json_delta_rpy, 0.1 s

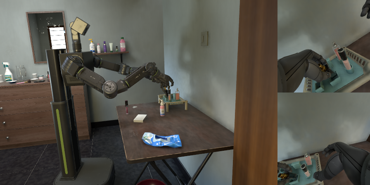R 696 -77 971, 19 63 -75, 93 -37 -7, 56, tips 13 5 104, 20 74 105, 5 73 105, -8 34 55, -18 33 50. L 700 70 887, 24 -19 -95, -96 -19 -21, 14, tips 14 -24 105, 21 -50 106, 6 -50 106, -9 -36 47, -18 -35 43. Base. Camera 579 -1553 1252, -6 97 -22, 100 5 -6

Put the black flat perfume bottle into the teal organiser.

{"right": {"grip": 0.69}, "left": {"position": {"x": -1.2, "y": 0.2, "z": -2.3}, "grip": 0.00}}
